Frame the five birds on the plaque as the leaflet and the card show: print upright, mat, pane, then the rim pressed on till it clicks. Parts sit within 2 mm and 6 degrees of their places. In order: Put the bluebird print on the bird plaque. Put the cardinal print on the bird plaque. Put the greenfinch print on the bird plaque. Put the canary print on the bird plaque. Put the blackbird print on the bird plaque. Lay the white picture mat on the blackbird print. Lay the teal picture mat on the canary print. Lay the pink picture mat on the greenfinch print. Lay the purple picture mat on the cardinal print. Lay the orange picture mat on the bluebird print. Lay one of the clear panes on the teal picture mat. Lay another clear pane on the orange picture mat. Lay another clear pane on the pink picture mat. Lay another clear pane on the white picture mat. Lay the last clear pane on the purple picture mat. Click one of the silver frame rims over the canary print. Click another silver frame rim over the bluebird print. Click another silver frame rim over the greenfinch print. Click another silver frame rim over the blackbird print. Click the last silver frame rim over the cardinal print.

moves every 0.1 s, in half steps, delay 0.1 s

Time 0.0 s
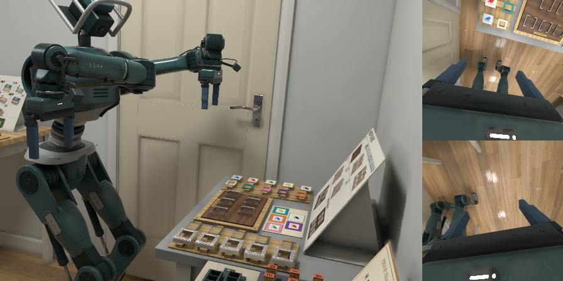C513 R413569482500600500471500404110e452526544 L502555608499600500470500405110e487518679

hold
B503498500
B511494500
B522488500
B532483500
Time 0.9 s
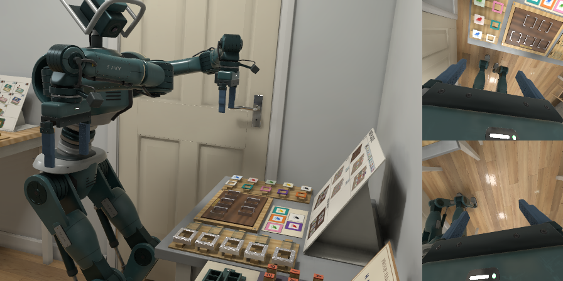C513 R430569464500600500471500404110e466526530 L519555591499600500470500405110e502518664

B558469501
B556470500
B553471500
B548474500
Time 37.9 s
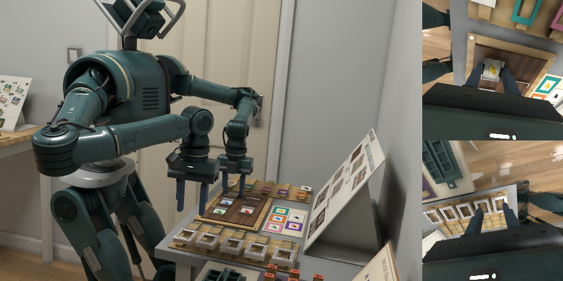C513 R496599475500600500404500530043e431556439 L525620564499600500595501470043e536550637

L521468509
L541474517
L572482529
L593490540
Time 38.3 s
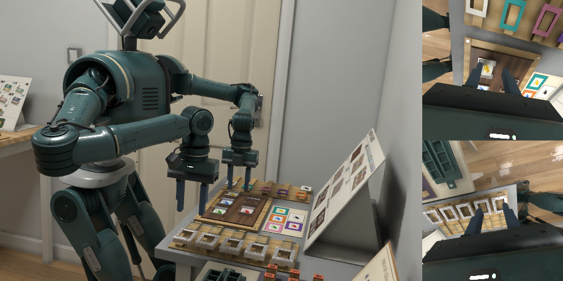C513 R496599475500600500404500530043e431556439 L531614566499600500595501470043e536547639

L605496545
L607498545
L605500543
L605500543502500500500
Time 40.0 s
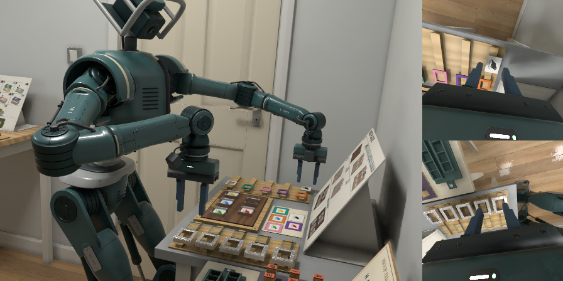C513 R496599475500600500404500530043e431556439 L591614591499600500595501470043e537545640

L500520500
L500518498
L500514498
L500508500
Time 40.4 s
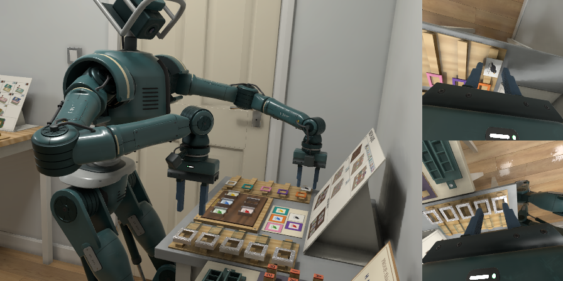C513 R496599475500600500404500530043e431556439 L592619591499600500595501470043e536547639

hold
L500502500
L500500500500500500485
L500500500
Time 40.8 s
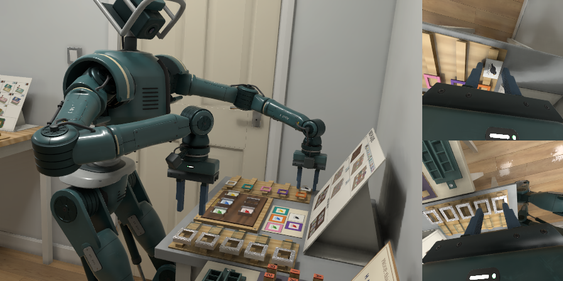C513 R496599475500600500404500530043e431556439 L592620591499600500595501470043e536548639

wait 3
L500500500500500500494
hold
hold
L500484500
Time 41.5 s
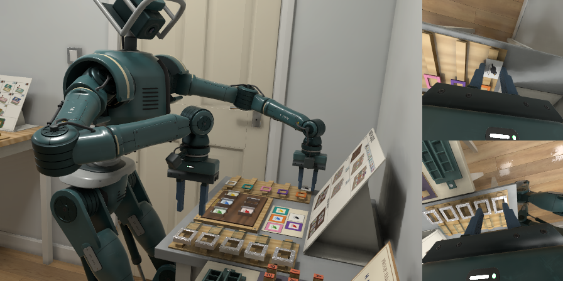C513 R496599475500600500404500530043e431556439 L592620591499600500595501470033e536548639

L498470498
L485468487
L466476474
L447484455e499484510
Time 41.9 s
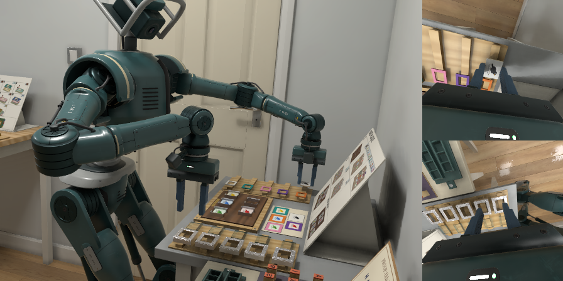C513 R496599475500600500404500530043e431556439 L589615589499600500595501470033e536546640

L428488441
L417494433
L417498433
L417502431
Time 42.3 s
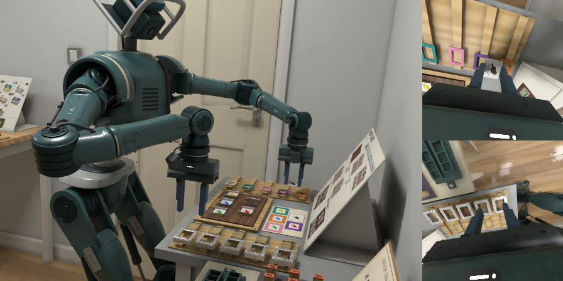C513 R496599475500600500404500530043e431556439 L574612577499600500595501470033e537544641

L417502433
L415502431
L417504431498498500500
L419506433
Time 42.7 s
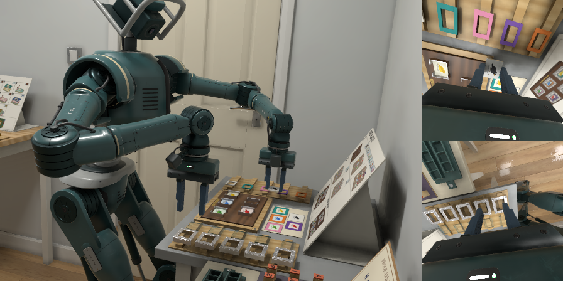C513 R496599475500600500404500530043e431556439 L556613562499600501595501470033e538545635

L420508435
L434510448
L456512465
L479508481
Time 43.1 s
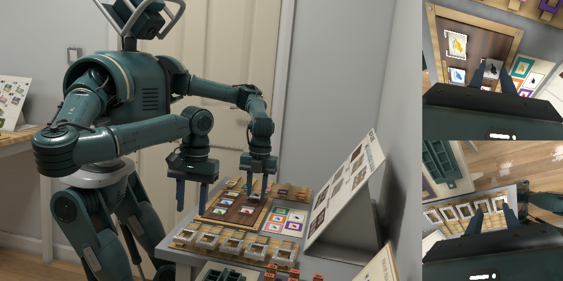C513 R496599475500600500404500530043e431556439 L541615550499600500596501471033e538547625

hold
hold
hold
L500502500
L500506500
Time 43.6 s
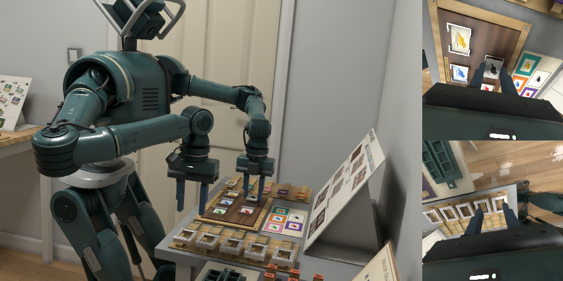C513 R496599475500600500404500530043e431556439 L540616549499600500596501471033e538548623

L500510500
L500512500500502498500
L500512500
L498512500
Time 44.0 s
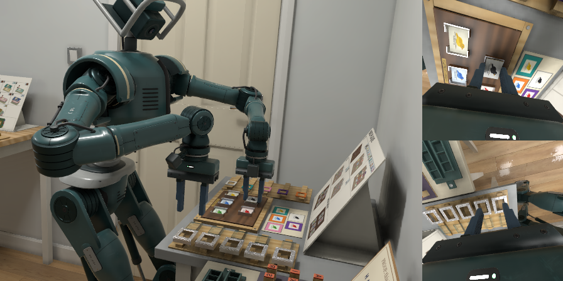C513 R496599475500600500404500530043e431556439 L540618549500600500595500470033e538548623

L500512500
L500510500
L500506500
hold
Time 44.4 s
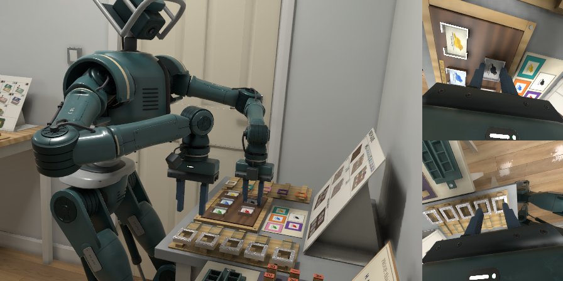C513 R496599475500600500404500530043e431556439 L539620549500600500595500470033e538550623

hold
L500502500500500500510
hold
L500502500
hold
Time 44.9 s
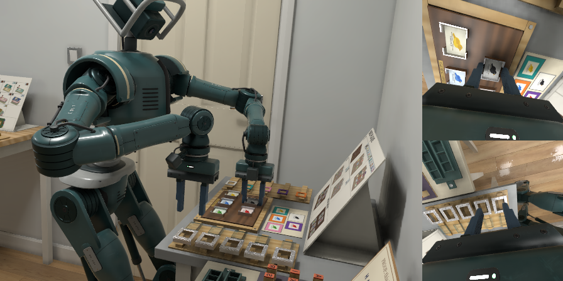C513 R496599475500600500404500530043e431556439 L540620549500600500595500470043e538550623

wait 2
L498486500
L498470504
L495466520
L487474543
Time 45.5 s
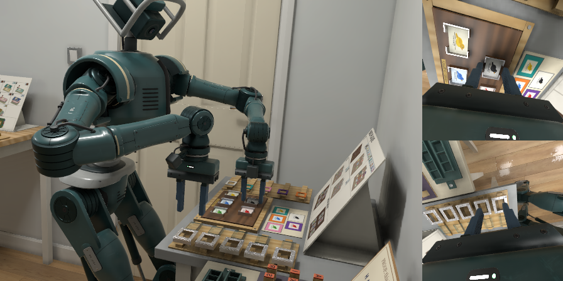C513 R496599475500600500404500530043e431556439 L539617549500600500595500470043e538548623

L479482574
L472488596e490480593
L467496610
L465502611
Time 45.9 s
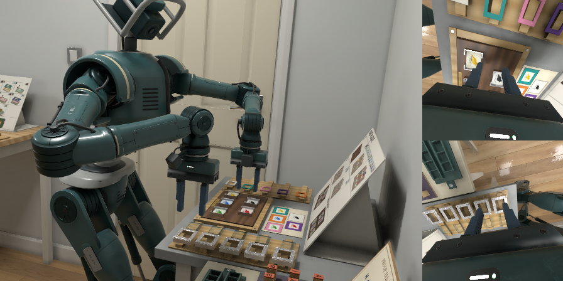C513 R496599475500600500404500530043e431556439 L535613563500600500595500470043e537545638

L465504611
L467506608
L474506586
L482506559
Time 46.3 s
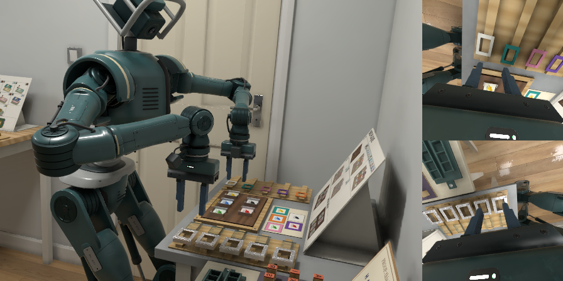C513 R496599475500600500404500530043e431556439 L528613587500600499595500470043e529543661

L490504531
L497502510
hold
hold
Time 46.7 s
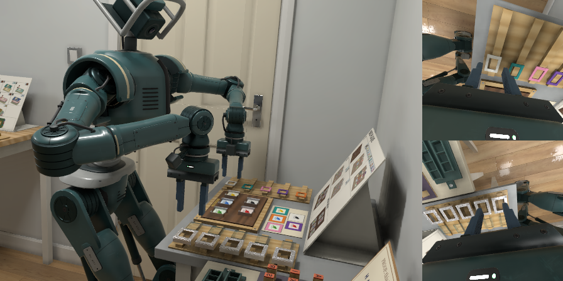C513 R496599475500600500404500530043e431556439 L525614595500600500595500470043e524543668

L502508500
L502518502
L500522502
L500520500
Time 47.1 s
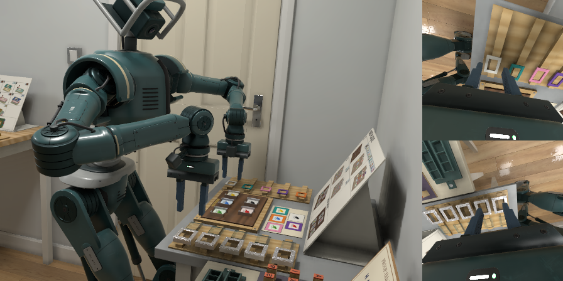C513 R496599475500600500404500530043e431556439 L526616595499600500595500470043e524544668

L498518500
L500514500
L500508500
L500504500
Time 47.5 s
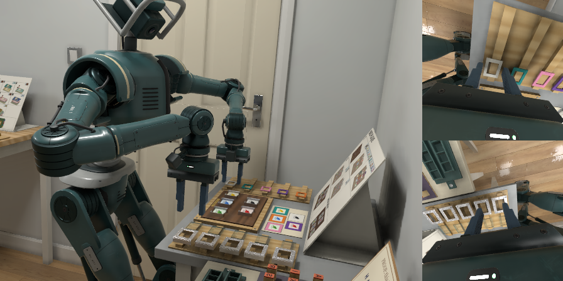C513 R496599475500600500404500530043e431556439 L525620595499600500595500470043e524545668

hold
hold
L500500500500500500485
hold
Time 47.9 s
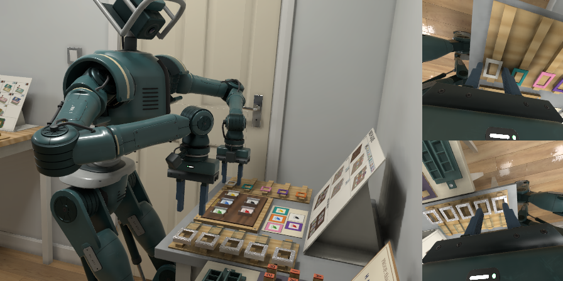C513 R496599475500600500404500530043e431556439 L525620595499600500595500470043e524546668

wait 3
L500500500500500500494
hold
hold
L500484500
L502470498
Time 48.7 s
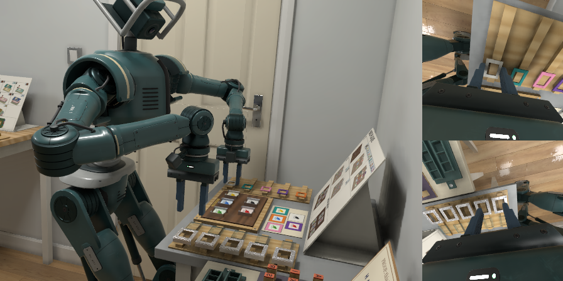C513 R496599475500600500404500530043e431556439 L525620595499600500595500470033e524546668

L505468484
L510476465
L518484441e536494442
L525488422e543496419
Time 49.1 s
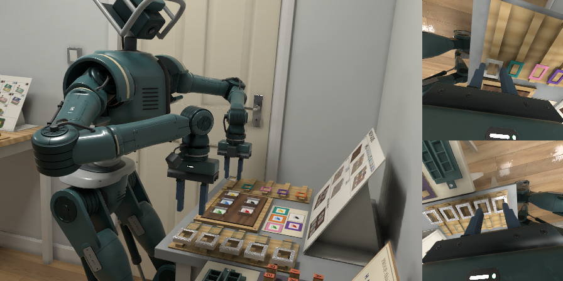C513 R496599475500600500404500530043e431556439 L526614591499600500595500470033e526544665

L526494412
L526498410
L526502412
L526504412
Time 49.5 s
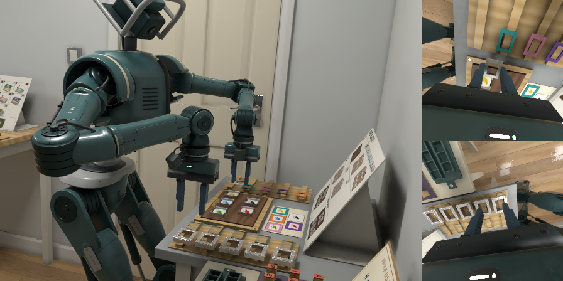C513 R496599475500600500404500530043e431556439 L532613574499600500595501470033e535544647

L526506412
L527510416
L522512434500498500500
L515512455
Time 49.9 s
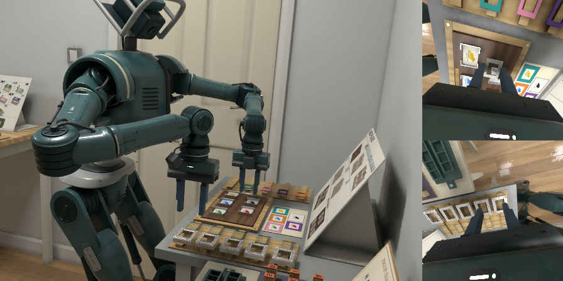C513 R496599475500600500404500530043e431556439 L538614555499600500595501470033e538546629

L507506478
hold
hold
hold
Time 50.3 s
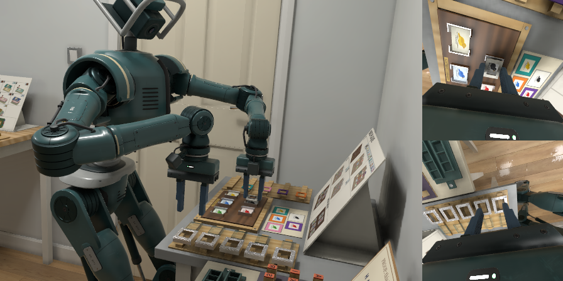C513 R496599475500600500404500530043e431556439 L540616549499600500596501471033e538547623

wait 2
L500504500
L500508500
L500512498
L500512498
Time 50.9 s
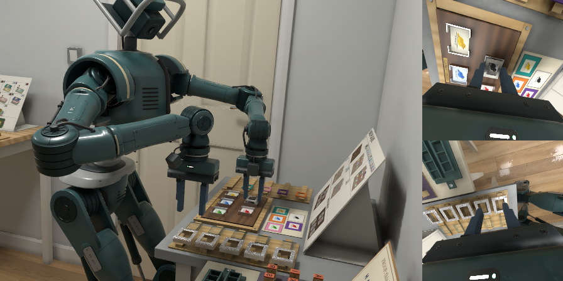C513 R496599475500600500404500530043e431556439 L540617549499600500596501471033e538548623

L500512500
L500510500
L500508500
L500504500
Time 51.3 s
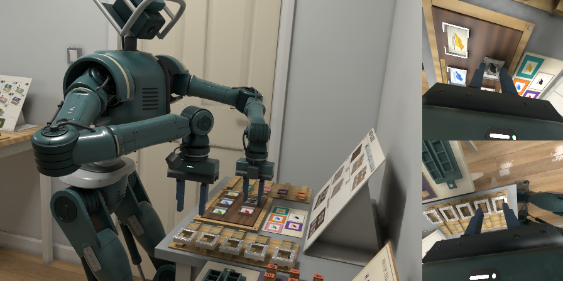C513 R496599475500600500404500530043e431556439 L540619549499600500596501471033e538549622

L500502500
hold
hold
L500502500500500500510
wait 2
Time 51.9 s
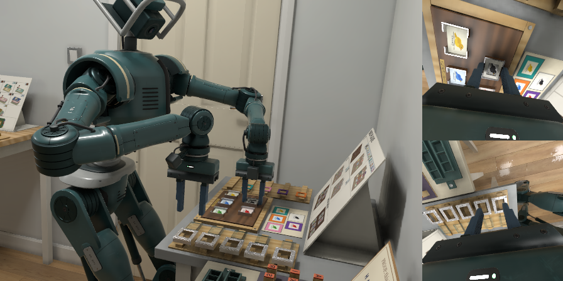C513 R496599475500600500404500530043e431556439 L540619549499600500596501471043e538549622

hold
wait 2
L500486500
L500472504
L501470518
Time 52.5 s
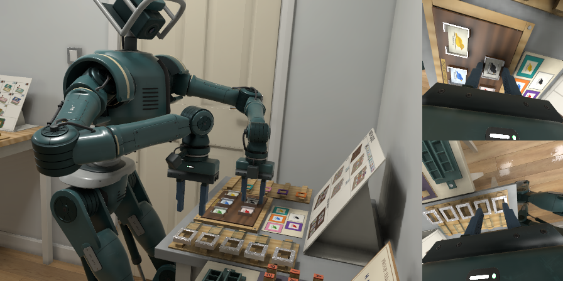C513 R496599475500600500404500530043e431556439 L540617549499600500596501471043e538549622

L500478536
L500486562
L499490584
L500496596
